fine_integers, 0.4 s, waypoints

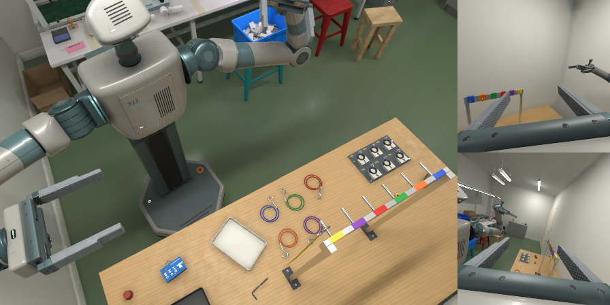R 498 -234 842, 10 99 -7, 99 -9 13, 128. L 319 395 824, 79 -61 -7, -58 -78 22, 128. Camera 803 -152 1374, -41 28 -87, 58 81 -1
49849,-23428,84216,-12711,-13169,-13407,12800,31876,39472,82377,19068,-4154,16450,12800

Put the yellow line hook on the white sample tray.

50208,-22920,83816,-12853,-13028,-13660,8800,31890,39562,82381,19062,-4160,16458,12800
